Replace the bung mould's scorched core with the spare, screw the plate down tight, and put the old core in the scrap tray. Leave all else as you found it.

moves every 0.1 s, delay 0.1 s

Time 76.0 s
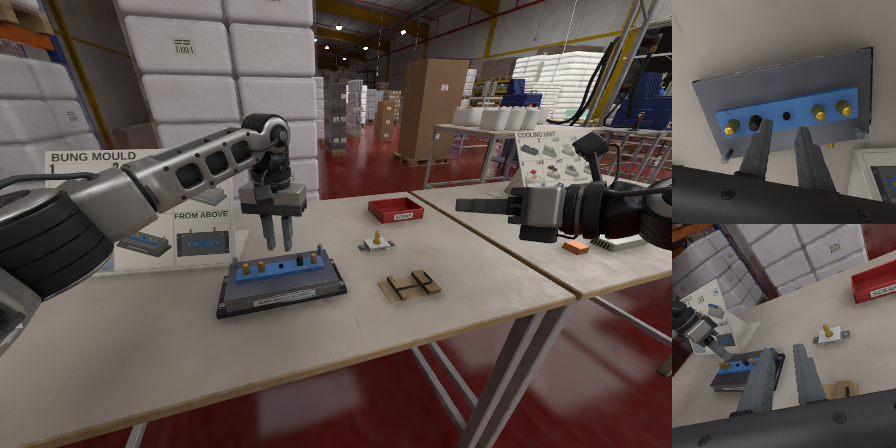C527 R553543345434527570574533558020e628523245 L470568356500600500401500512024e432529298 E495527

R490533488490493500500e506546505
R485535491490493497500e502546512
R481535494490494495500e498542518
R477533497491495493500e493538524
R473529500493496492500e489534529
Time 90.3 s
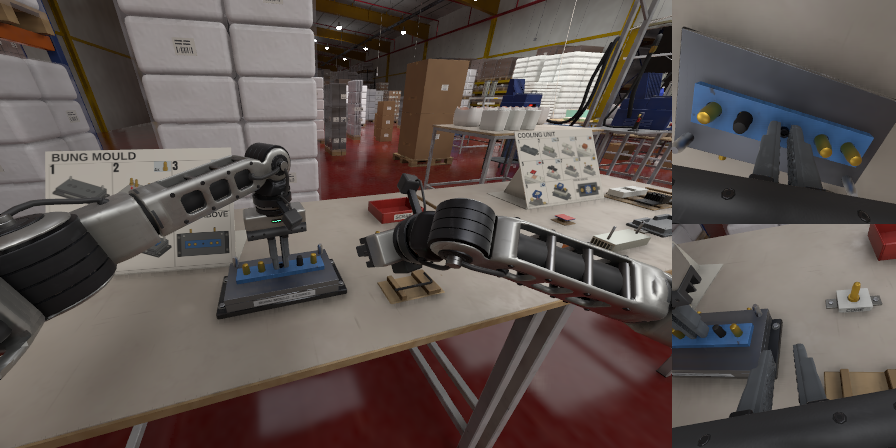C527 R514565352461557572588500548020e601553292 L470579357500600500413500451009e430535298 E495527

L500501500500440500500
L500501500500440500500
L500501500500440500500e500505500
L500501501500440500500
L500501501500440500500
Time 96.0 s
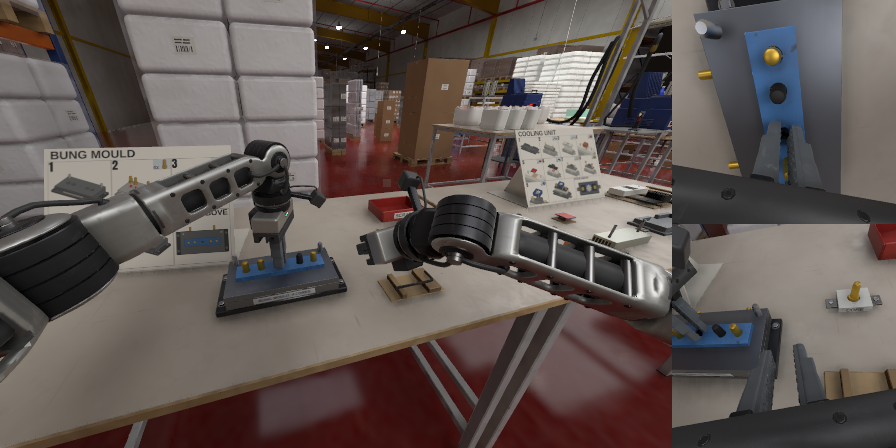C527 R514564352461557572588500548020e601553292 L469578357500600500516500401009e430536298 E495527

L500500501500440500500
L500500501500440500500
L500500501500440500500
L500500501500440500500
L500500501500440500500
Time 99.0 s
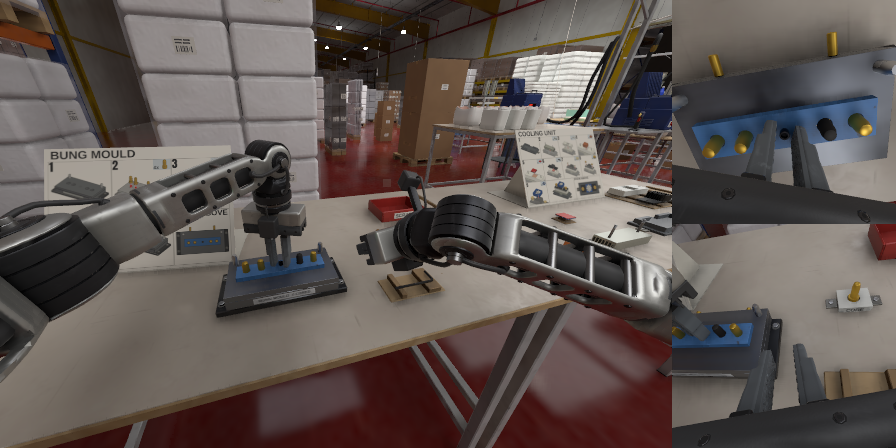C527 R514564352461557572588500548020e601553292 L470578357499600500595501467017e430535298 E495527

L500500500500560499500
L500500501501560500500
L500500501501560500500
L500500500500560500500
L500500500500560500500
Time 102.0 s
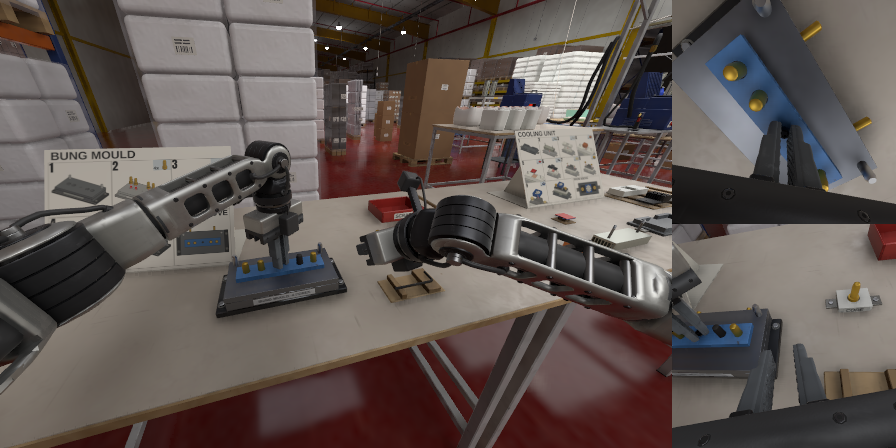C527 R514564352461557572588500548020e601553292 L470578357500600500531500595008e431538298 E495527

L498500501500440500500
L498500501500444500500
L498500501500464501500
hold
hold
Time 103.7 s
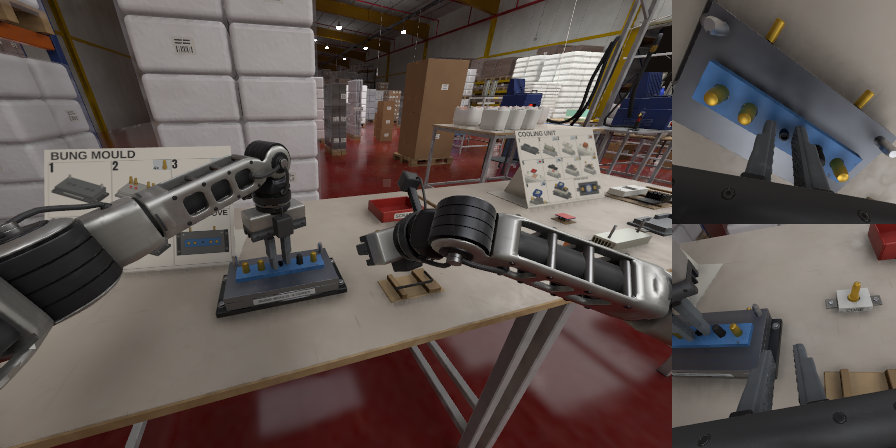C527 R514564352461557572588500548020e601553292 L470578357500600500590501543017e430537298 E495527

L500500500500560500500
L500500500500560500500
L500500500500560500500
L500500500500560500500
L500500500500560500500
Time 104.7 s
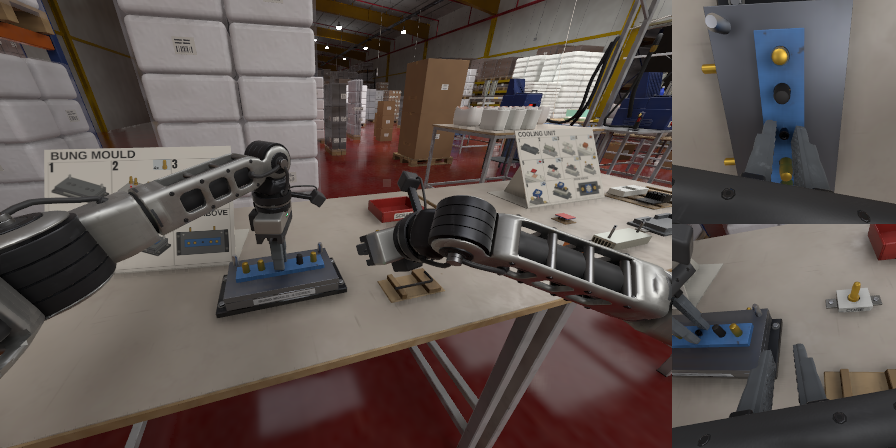C527 R514564352461557572588500548020e601553292 L470578357500600500479500402017e430535298 E495527

L500500500500560500500
L499500500500560500500
L499500500500552500482
L500500500500511500500
L500500500500467500500
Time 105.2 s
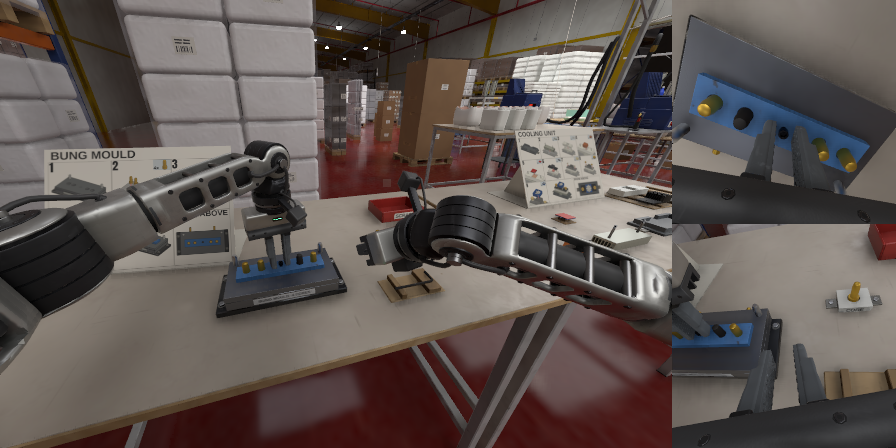C527 R514564352461557572588500548020e601553292 L470578357500600500407500463009e430534298 E495527

L500500500500444500500
L500500500500440500500e500503500
L500500500500440500500
L500500500500440500500
L500500500500440500500
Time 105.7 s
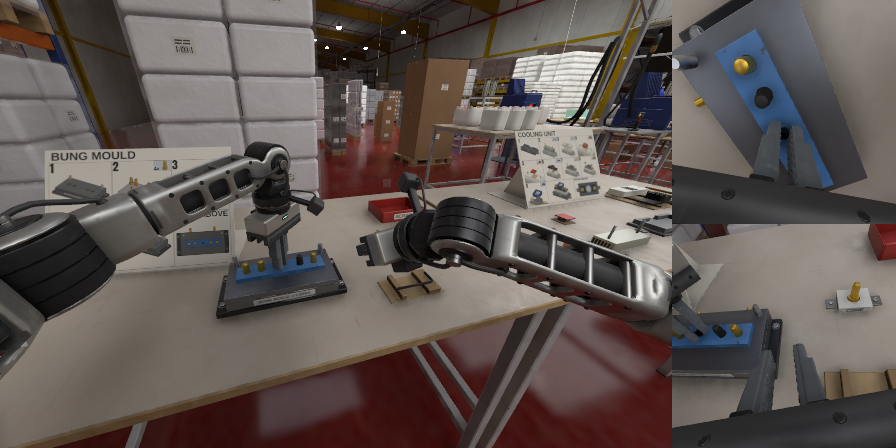C527 R514565352461557572588500548020e601553292 L469579357500600500482500402009e430536298 E495527

L500500500500440500500
L500500501500440500500
L500500501500440499500
L500500501500439499500
L500500501500439500500
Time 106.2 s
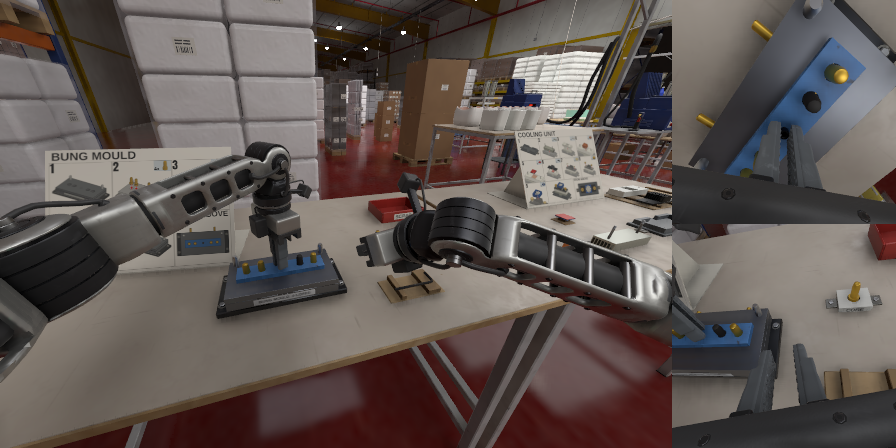C527 R514565352461557572588500548020e601553292 L470579357500600500580500440009e430536298 E495527

L500500501500440500500e502505501
L500500501500440500500
L500500501500440500500
L499500501500440500500
L499500501500440500500
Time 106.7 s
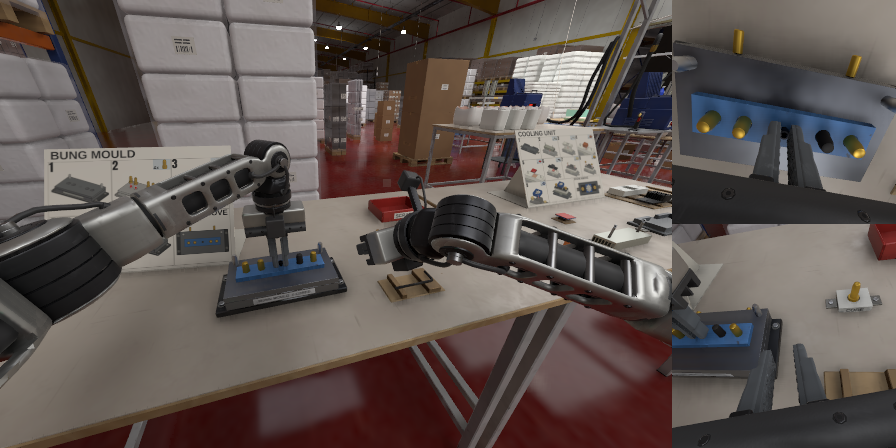C527 R514564352461557572588500548020e601553292 L470578357500600500589500546009e430537298 E495527

L499500501500440500500
L499500501500440500500
L499500501500440501500
L499500501500440500500
L499500501500444500500
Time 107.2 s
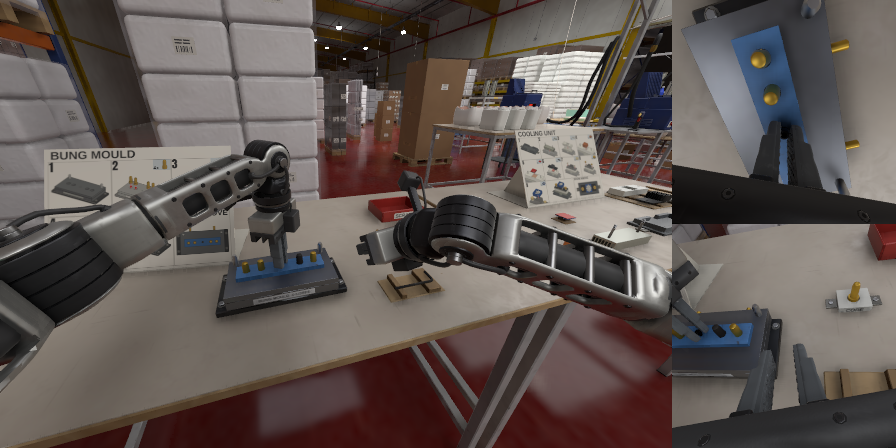C527 R514564352461557572588500548020e601553292 L470578357500600500498500600009e431538298 E495527

L499500501500464500500
hold
L499500500500498500500
hold
hold
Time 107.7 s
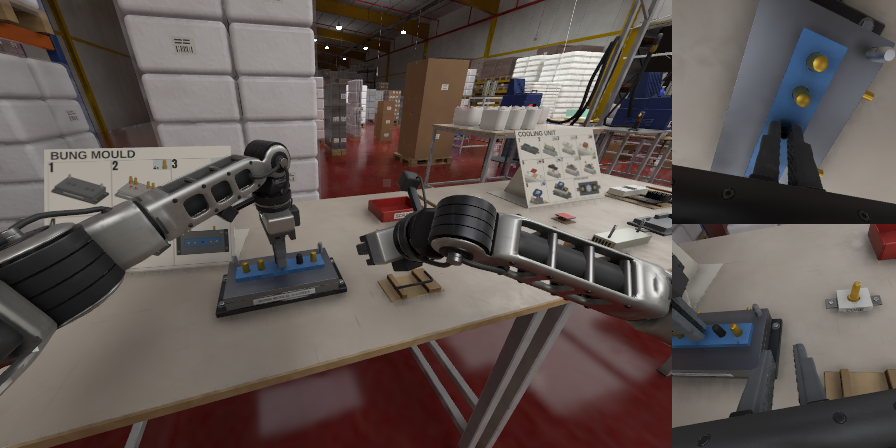C527 R514564352461557572588500548020e601553292 L470578357500600500457500590009e431538298 E495527

L499500500500523500510
L499500500500547501508
L500500500500556501500
L501500500500557500500
L500500500500557500500
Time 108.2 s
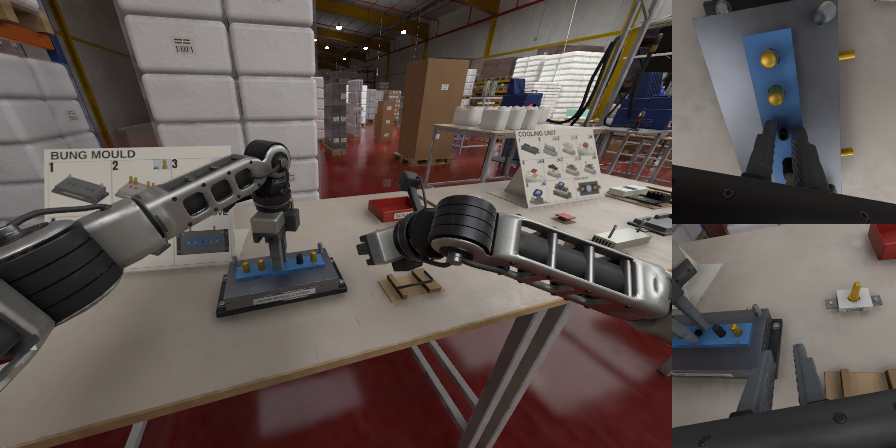C527 R514564352461557572588500548020e601553292 L470578357500600500530500595017e430537298 E495527

L500500500500557500500
L500500500500557500500
L500500500500557500500
L500500500500557500500
L500500500500557500500
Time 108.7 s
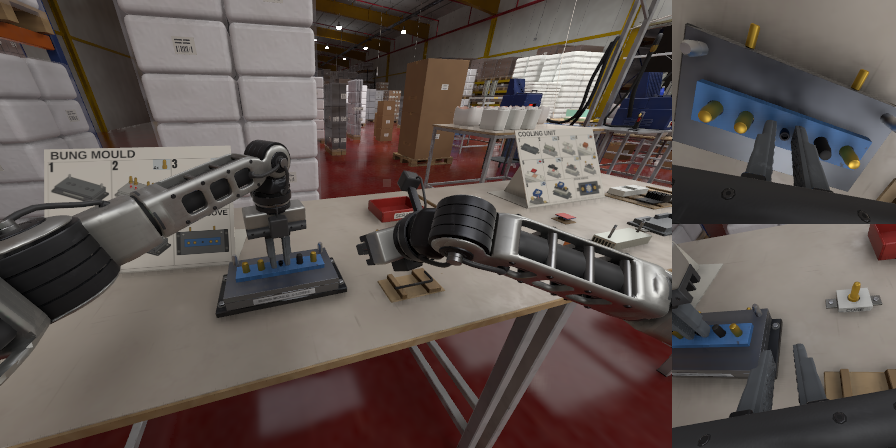C527 R514564352461557572588500548020e601553292 L469578357500600500598500521017e430536298 E495527

L500500500500557500500
L500500500500557500500
L500500500500557500500
L500500500500556500500
L500500500500556499500
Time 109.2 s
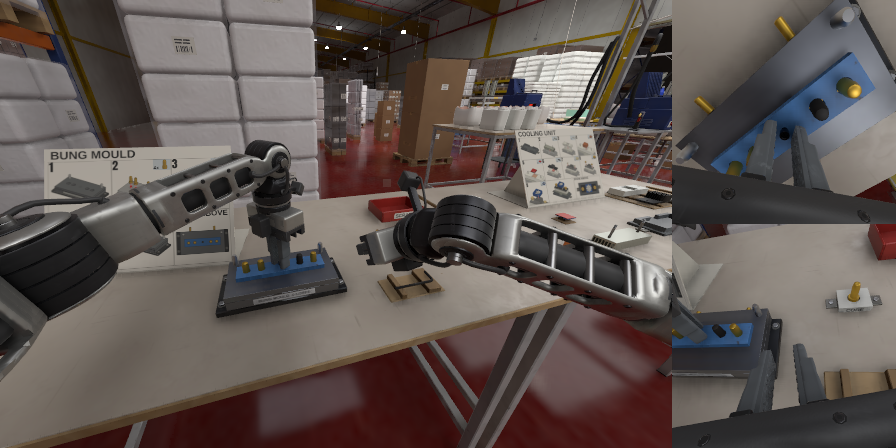C527 R514564352461557572588500548020e601553292 L470578357499600500567500425017e430535298 E495527

L500500501500557499500
L500500501501557500500
L500499500501557500500
L500500499500557500500
L500500500500557500500
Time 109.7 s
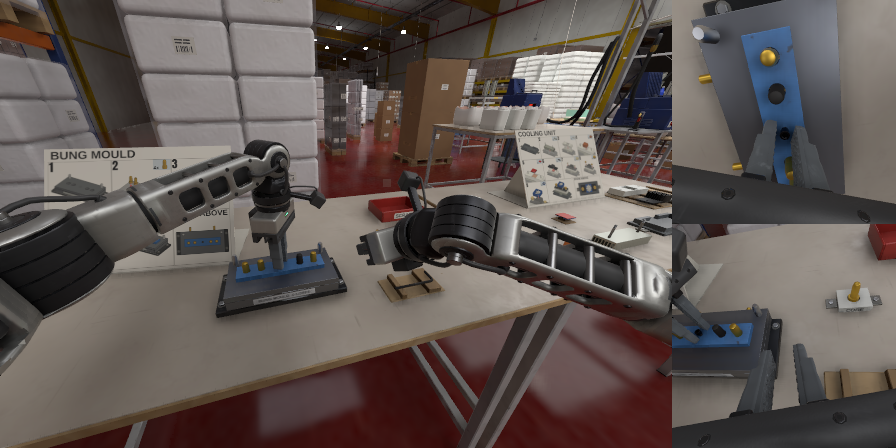C527 R514564352461557572588500548020e601553292 L469578357500600500468500405017e429534298 E495527

L500500500500557500500
L500500500500557501500
L500500500500557501500
L500500500500549500483
L500500500500508500500
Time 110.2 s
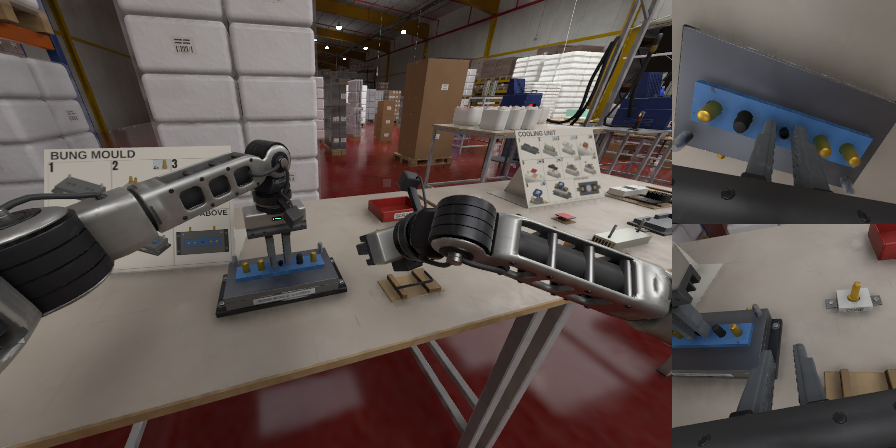C527 R514564352461557572588500548020e601553292 L470578357500600500403500477009e430534298 E495527

L500500500500465500500
L500500500500444500500
L500500500500440500500e500504500
L500500500500440500500
L500500500500440500500
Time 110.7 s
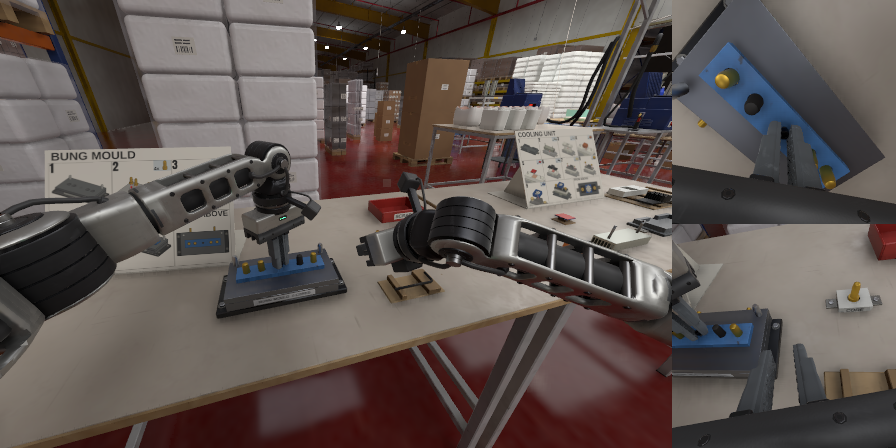C527 R514565352461557572588500548020e601553292 L470579357500600500457500410009e430536298 E495527

L500500500500440499500
L500500500500440499500
L500500501500440500500
L500500501500440500500
L500500501500440500500
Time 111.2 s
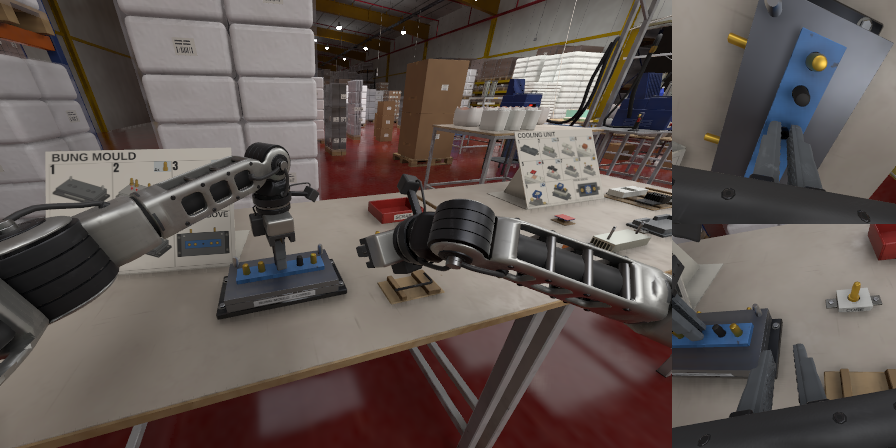C527 R514565352461557572588500548020e601553292 L470579357500600500561500421009e430537298 E495527

L500500501500440500500
L500500501500440500500
L500500501500440500500
L500500501500440500500
L499499501500439500500
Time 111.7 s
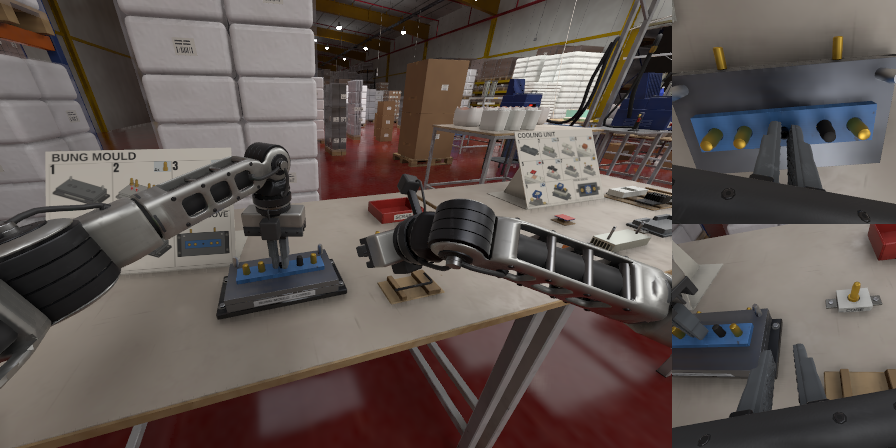C527 R514565352461557572588500548020e601553292 L470579357500600500598500520009e430537298 E495527

L499499501500440500500
L499499501500440501500
L499499501500440501500e503505501
L499499501500440500500
L499500501500440500500
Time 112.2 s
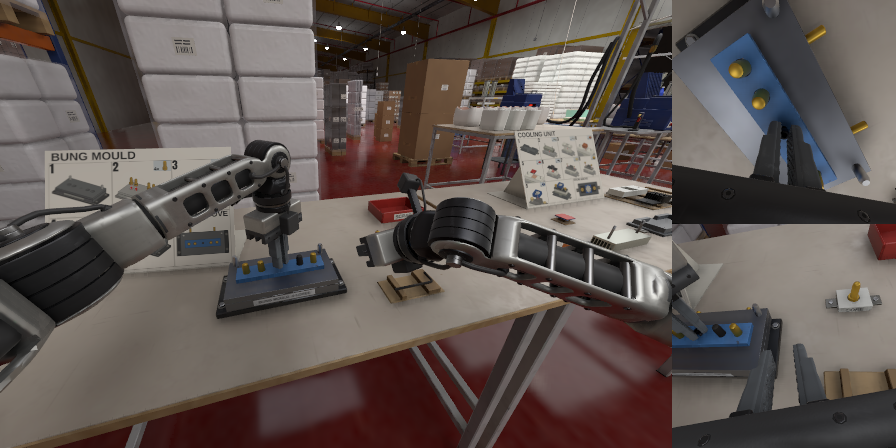C527 R514564352461558572588500548020e601553292 L470577357500600500525500597009e431538298 E495527

L499499500500444500500
L500500500500464500500
L500500500
hold
L500500500500500500500
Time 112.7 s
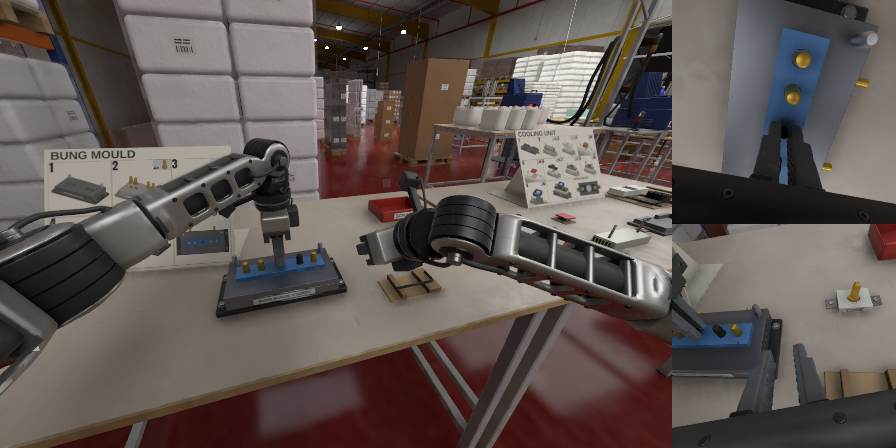C527 R514564352461557572588500548020e601553292 L469577357500600500472500596009e431538298 E495527

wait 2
L500501500
L500502500500500500540
L500502500500500500540
L500501500500500500535
hold
L500501500
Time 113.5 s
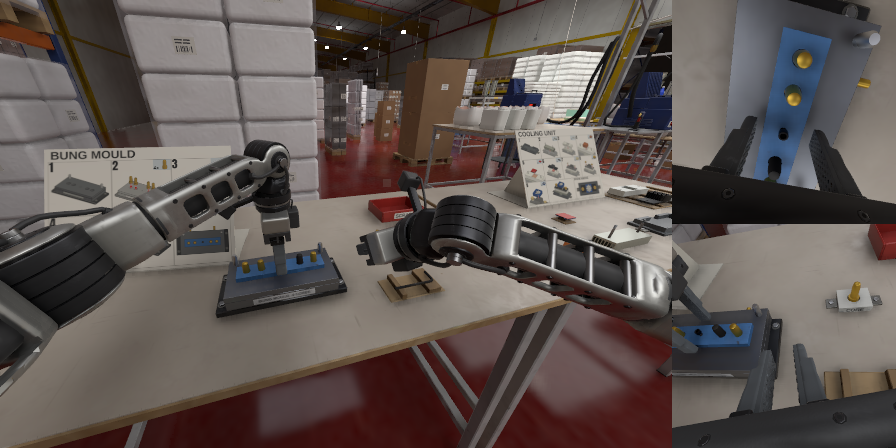C527 R514564352461557572588500548020e601553292 L469578357500600500472500596054e431539298 E495527

L500505500
L500508500
L500507500
hold
L500501500
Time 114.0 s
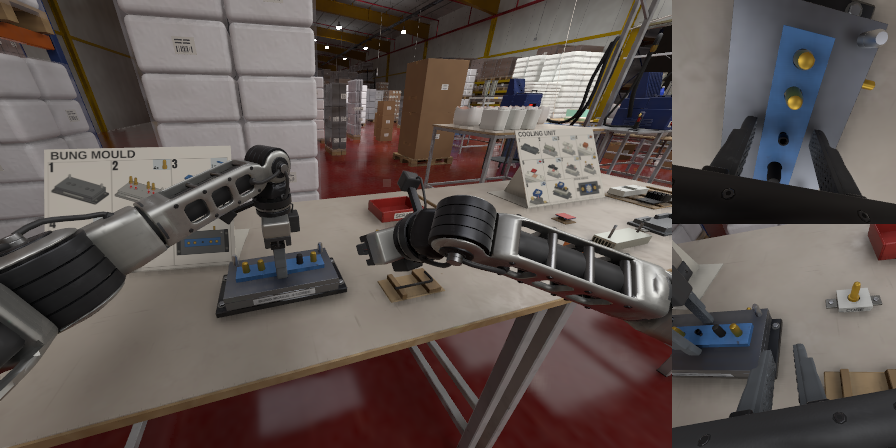C527 R514564352461557572588500548020e601553292 L470581357500600500472500596054e430540298 E495527

L500500500500500500460
L500500500500500500460
L500500500500500500460
L500500500500500500490
L500500500500500500490
L500500500500500500490
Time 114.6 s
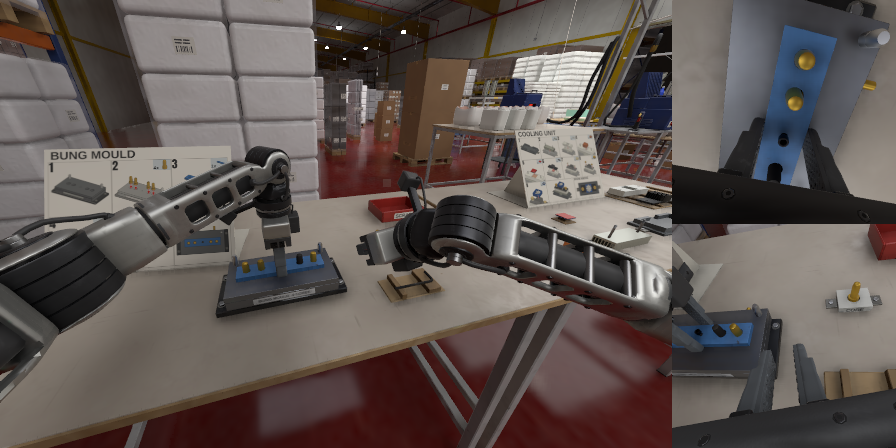C527 R514564352461557572588500548020e601553292 L470581357500600500472500596040e430540298 E495527

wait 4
L500496500
L500490500
L500483500
L500479500
L501475500
L499472499
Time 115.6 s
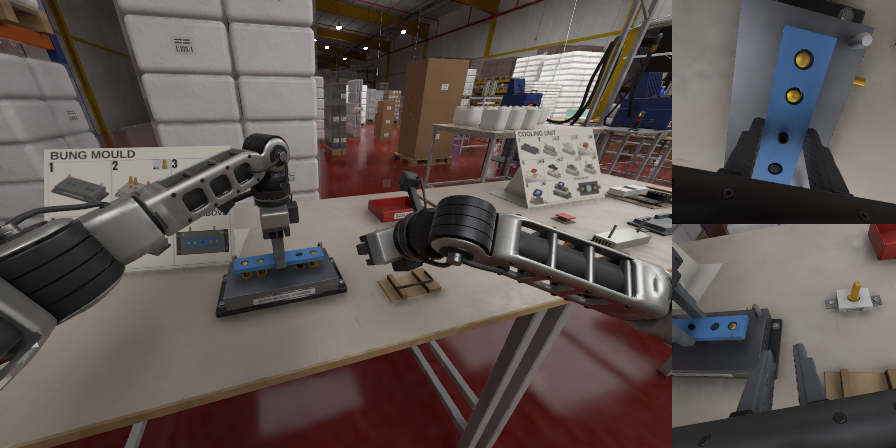C527 R514564352461558572588500548020e601553292 L470573357500600500472500596040e432536298 E495527

L491473496
R498500499 L480478492e480485495
R487502499500502500500 L467487487e463484489
R475504499500503500500 L457494482e452487484
R463506499500504500500 L452499480e451490480
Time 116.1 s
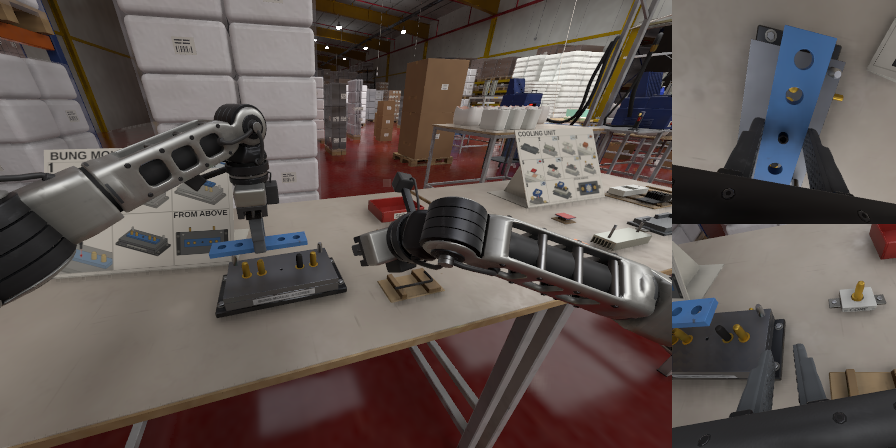C527 R508565352463558573589500546020e596554296 L457564351500600501472499596040e418529294 E495527

R456508498500505500500 L452499480e454491476
R453509498500506500500 L452500480e458497474
R454507499501506500500 L454499481
R464506499501504500500 L465498485
R476504498500503500500 L477498490
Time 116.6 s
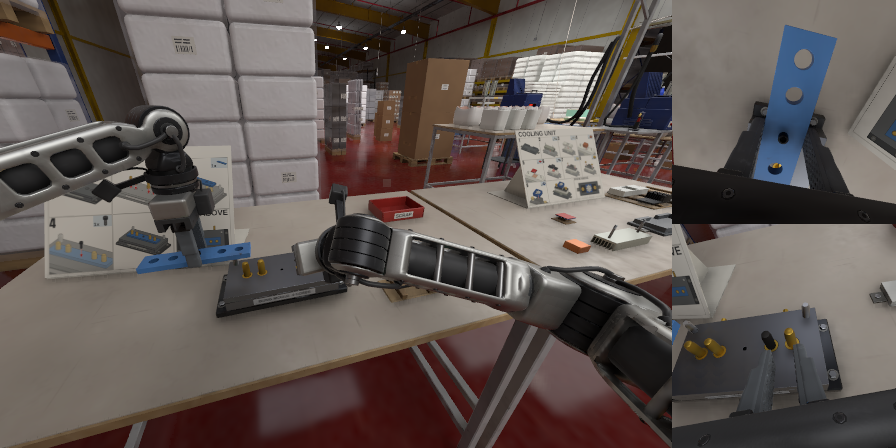C527 R486569351470557576593500537020e572557306 L433565341500600500472500596040e398527281 E495527

R489502499 L490498495
L496499498
hold
hold
R498504506
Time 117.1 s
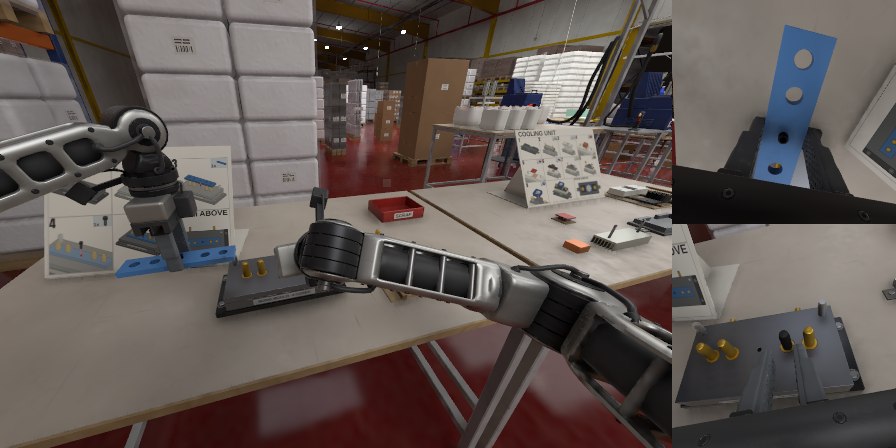C527 R482570351471557576593500536020e568557306 L430565340500600500472500596040e395528279 E495527

R496509512 L501498500
R495512515
R495512515
R495511514
R495509512
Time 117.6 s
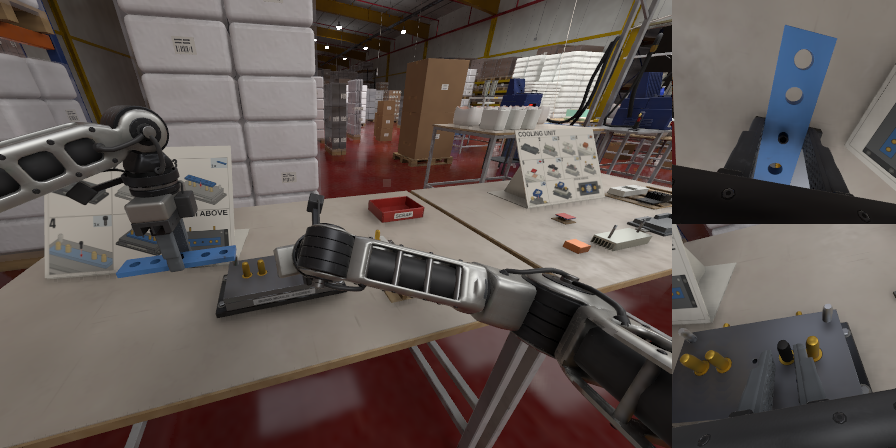C527 R480575358471558576593500536020e566559306 L430565340500600500472500596040e395528279 E495527

R497506509
R498504506
hold
hold
R500500500
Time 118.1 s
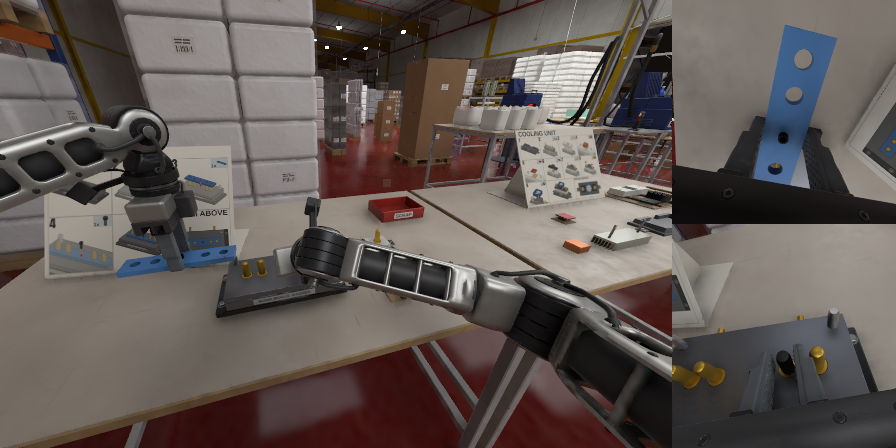C527 R479578361471557576593500536020e564560306 L430565340500600500472500596040e395528279 E495527

R500500500500500500480
hold
hold
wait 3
R500496500
R500490499
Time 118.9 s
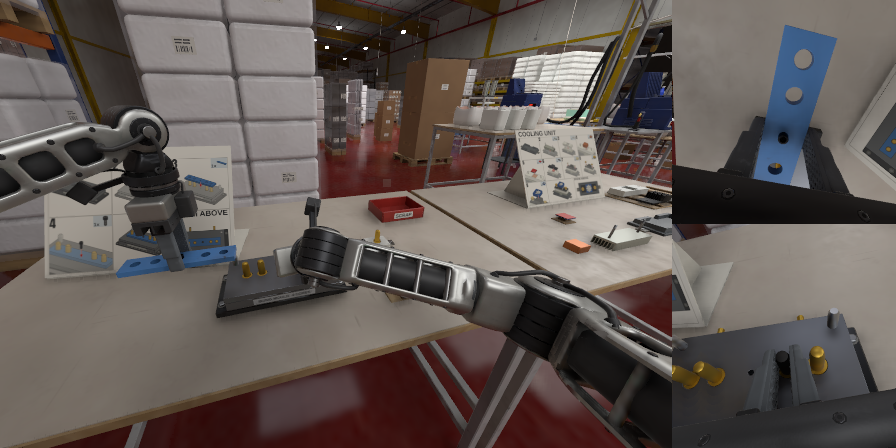C527 R479577361471558576593500536013e564560306 L430565340500600500472500596040e395528279 E495527

R500480499
R500472500
R502463501
R506460505
R520469518500499500500
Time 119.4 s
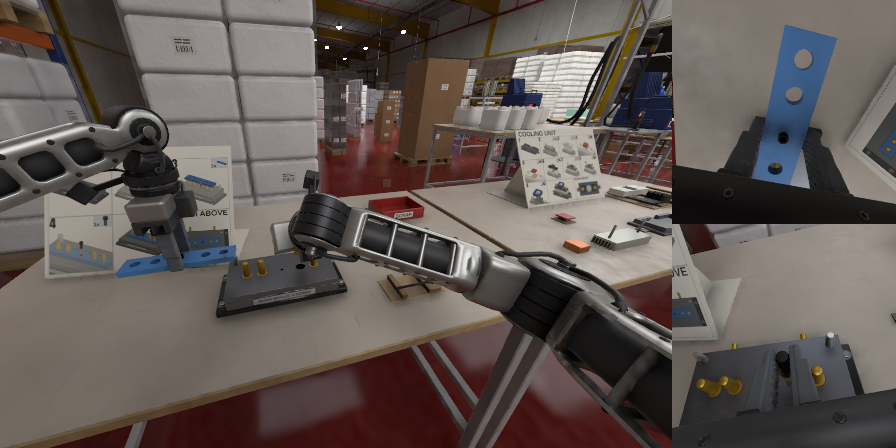C527 R480562362470558576593500536013e563552308 L430565340500600500472500596040e395528279 E495527

R534484531
R543496539500498501500
R545503541501497501500e533498492
R545509540e528500492
R541514536500498500500
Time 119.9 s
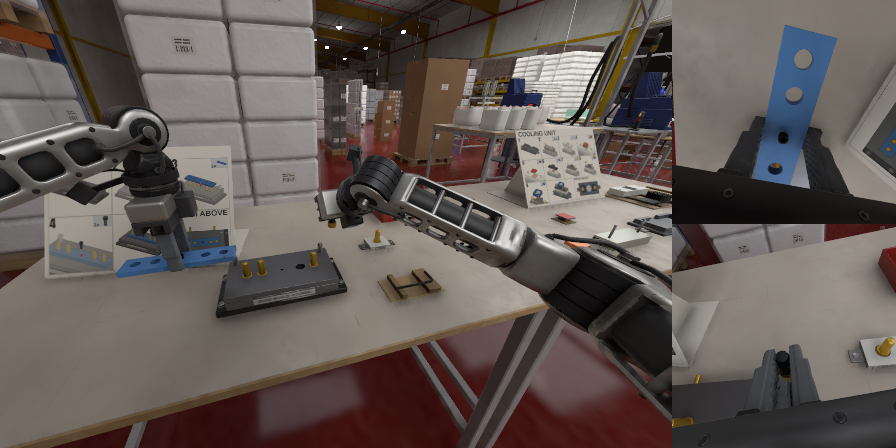C527 R501560382467557575592500539013e578550306 L430565340500600500472500596040e395528279 E495527

R530526526
R518537516
R508544507
R502543501
R500534499
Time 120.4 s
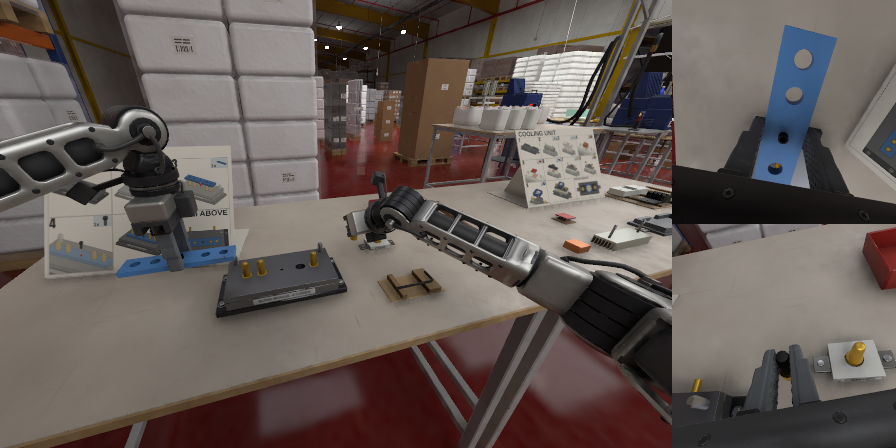C527 R510579390467558575591500541013e582558302 L430565340500600500472500596040e395528279 E495527

R500523499
R500514500
R500508499
hold
hold
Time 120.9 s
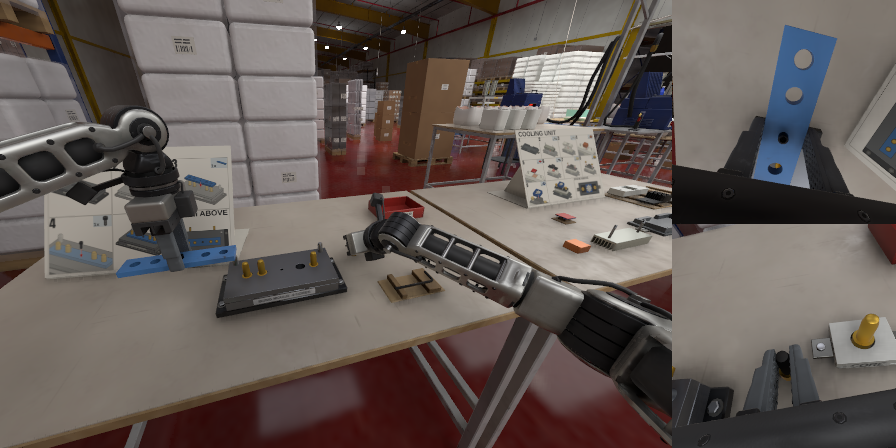C527 R510586390467557575591500541013e582562301 L430565340500600500472500596040e395528279 E495527

R500500500
hold
R500501500500500500513
hold
R500500500
hold
R500498499
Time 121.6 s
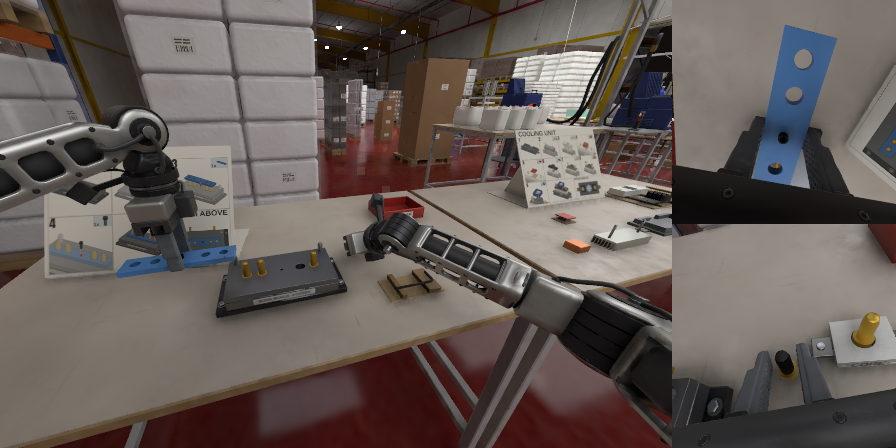C527 R510586390467557575591500541026e581562301 L430565340500600500472500596040e395528279 E495527

R502495494
R506491489
R509488484
R512485483500500500503
R521486493
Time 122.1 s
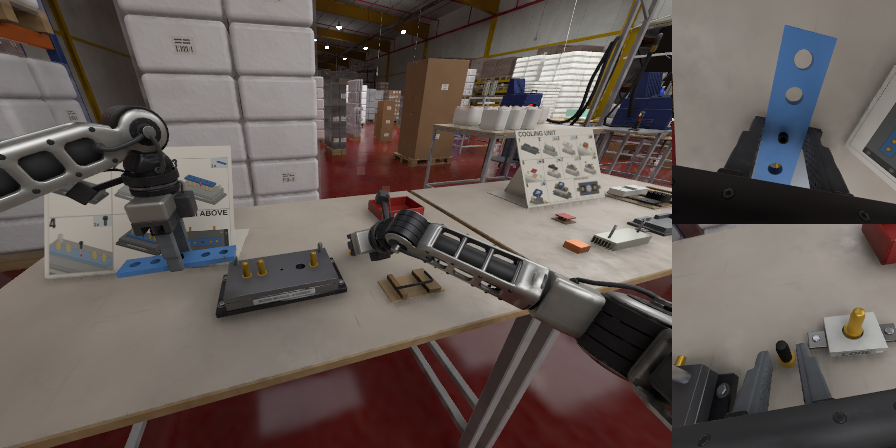C527 R513581384467557575591500541029e588561299 L430565340500600500472500596040e395528279 E495527

R530489506
R534493514
R533494516
R526495513
R517496509e506493498
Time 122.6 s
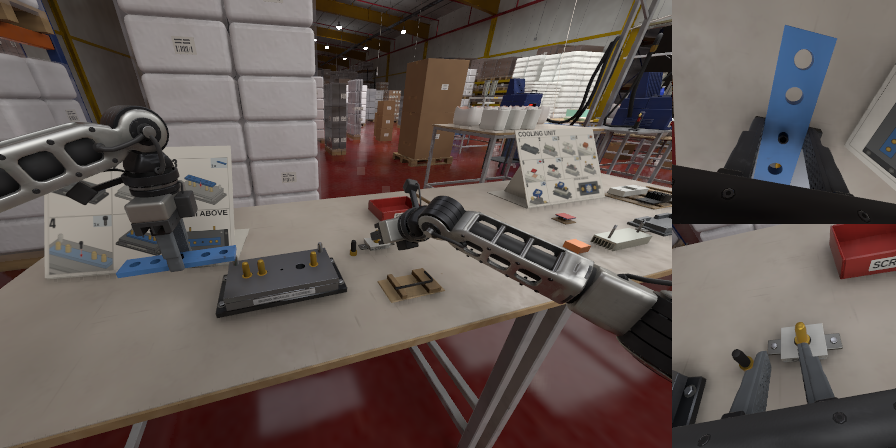C527 R529577390466557575591500541029e595557296 L430565340500600500472500596040e395528279 E495527

R509498504
R503499501
hold
hold
R498505506
R496509512
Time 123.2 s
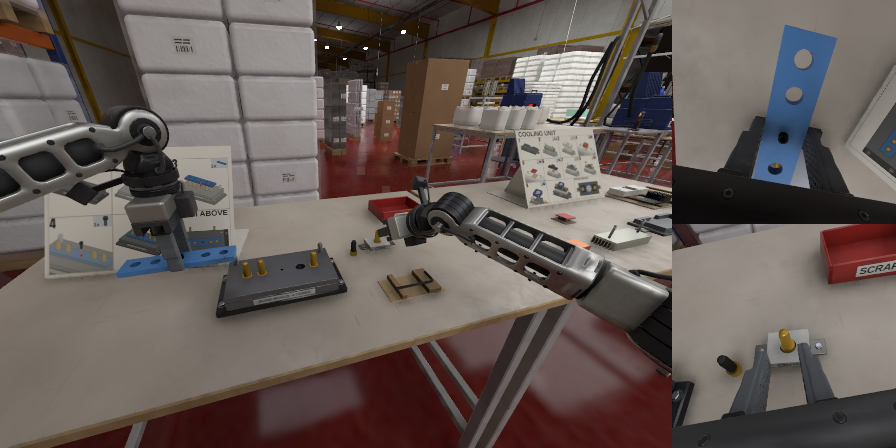C527 R531577391467557575591500541029e595556296 L430565340500600500472500596040e395528280 E495527

R494512515
R494511515
R494511514
R495509512
R496507509
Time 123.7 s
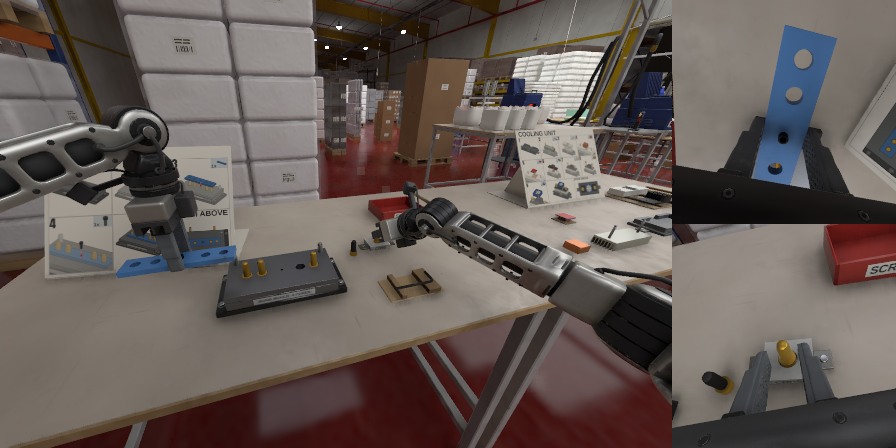C527 R528583399467557575591500541029e587558300 L430565340500600500472500596040e395528279 E495527

R498504506
R499501503
hold
hold
R500500500500500500471
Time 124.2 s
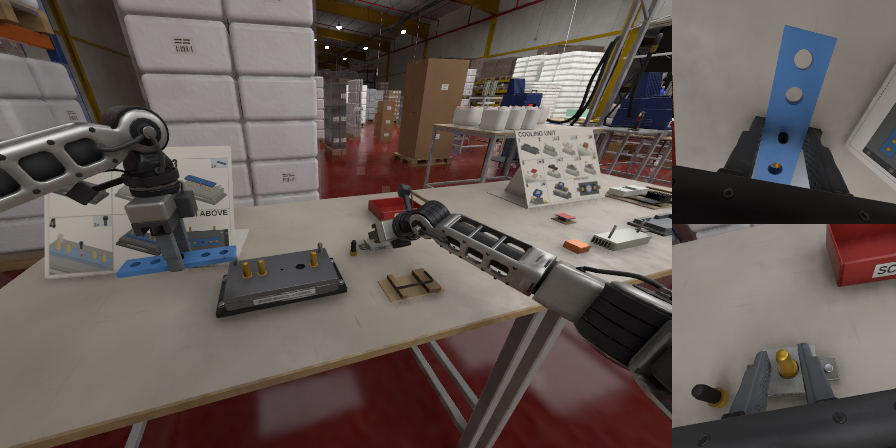C527 R527584401467557575591500541029e586558301 L430565340500600500472500596040e395528279 E495527

hold
hold
hold
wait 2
R500496499
R500490499
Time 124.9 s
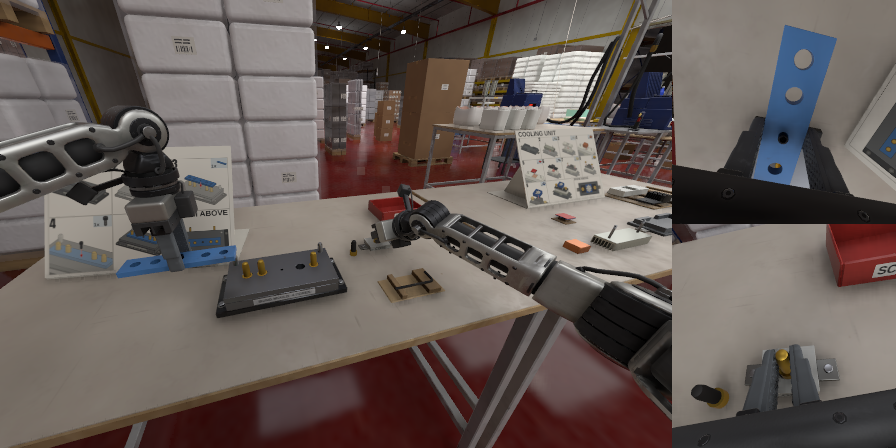C527 R527584401467557575591500541013e586558301 L430565340500600500472500596040e395528279 E495527

R501476500
R500464500
R498455498
R493453494
R480461483
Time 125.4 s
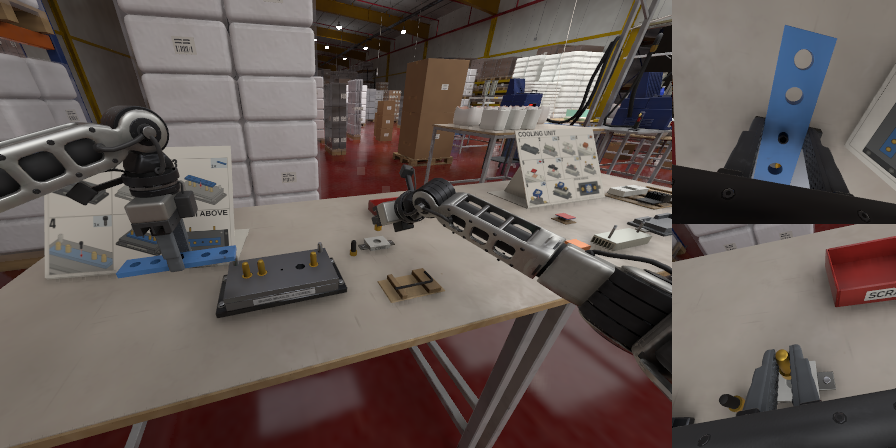C527 R526568401467557575591500541013e586550302 L430565340500600500472500596040e395528279 E495527

R466473472500501500500
R457486465
R453493463500501500500
R453498462500502500500
R452498461e478498508
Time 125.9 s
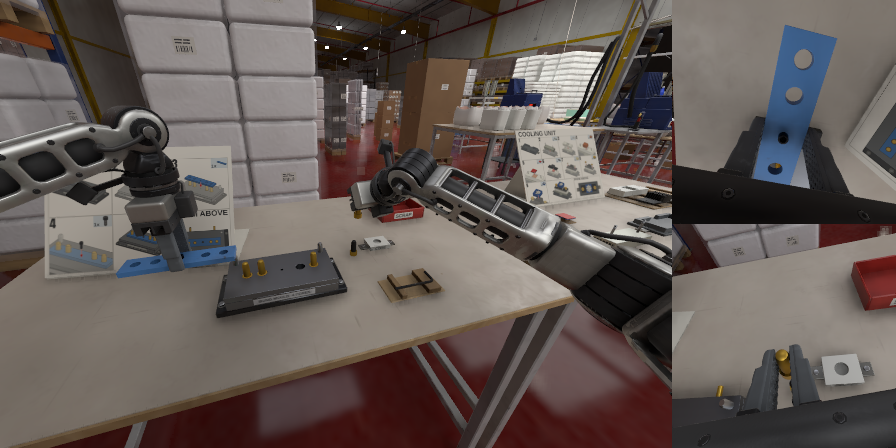C527 R506557384468557575592500539013e580548305 L430565340500600500472500596040e395528279 E495527

R452498461500501500500e473496509
R454499462500501500500e471498508
R459504466500501500500e472502506
R466510472500501500500e475504504
R479518483
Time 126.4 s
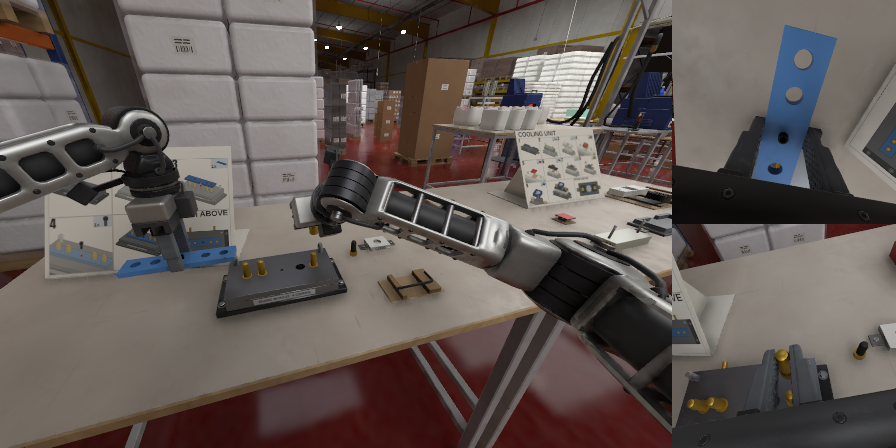C527 R483558364470557576593500537013e566549309 L430565340500600500472500596040e395528280 E495527

R491524492
R498527498
R500526499
R500520500
R500513500
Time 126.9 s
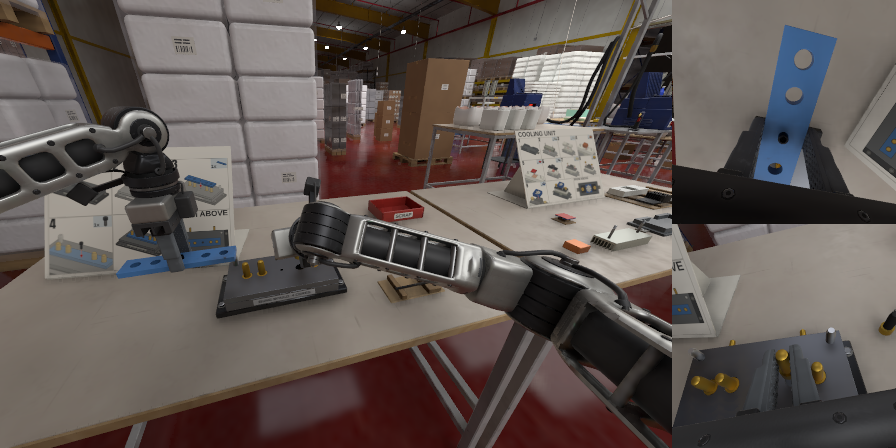C527 R479571361470557576593500536013e565555307 L430565340500600500472500596040e395528279 E495527

R500506500
hold
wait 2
R501500499
R501501499
R500503499
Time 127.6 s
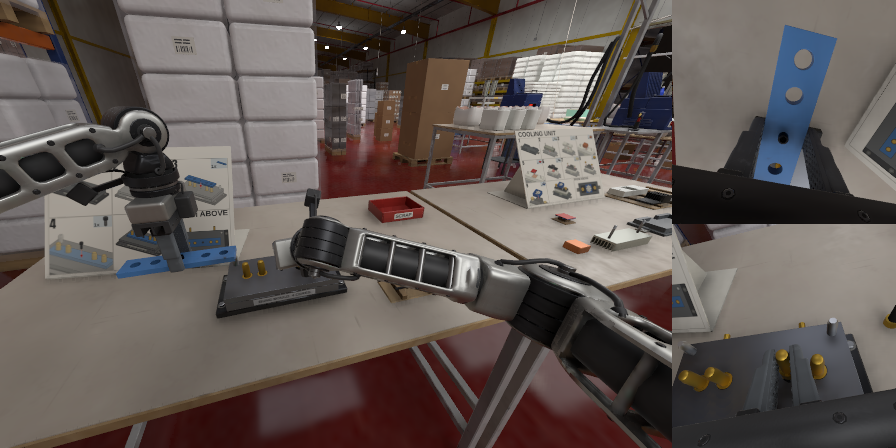C527 R479574361470557576593500536013e565556307 L430565340500600500472500596040e395528279 E495527

R500504500
R500505500
R500504500
R500505499
R500504500
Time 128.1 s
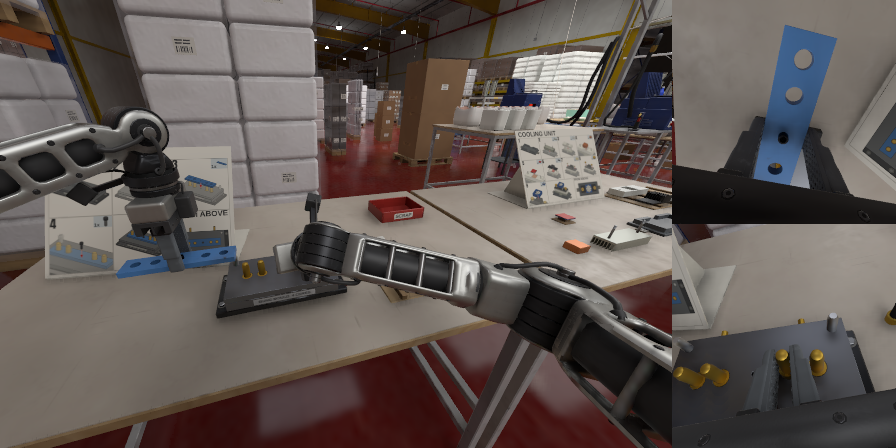C527 R479576361470557576593500536013e565558307 L430565340500600500472500596040e395528279 E495527

R500504500
R500504500
hold
R500501499
hold
